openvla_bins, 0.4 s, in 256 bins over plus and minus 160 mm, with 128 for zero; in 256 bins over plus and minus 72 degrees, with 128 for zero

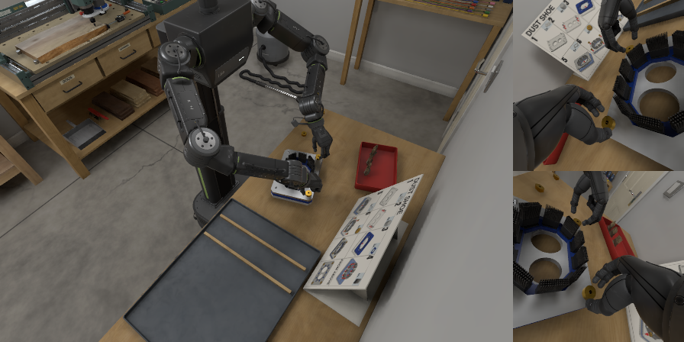R 194 72 1155, 3 64 77, 87 -39 30, 28, tips 12 19 104, 20 59 105, 5 59 106, -9 34 55, -18 33 48. L 255 -74 1267, 5 62 78, -53 -65 54, 28, tips 13 -19 105, 20 -60 105, 5 -59 105, -8 -33 54, -18 -33 49. Base. Camera 1873, -5 -63 -78

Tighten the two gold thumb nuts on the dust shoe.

129 135 137 128 112 109 88 128 128 128 128 128 128 128 128 128 128 128 128 128 128 128 128 136 137 126 113 108 88 128 128 128 128 128 128 128 128 128 128 128 128 128 128 128 128 128 128
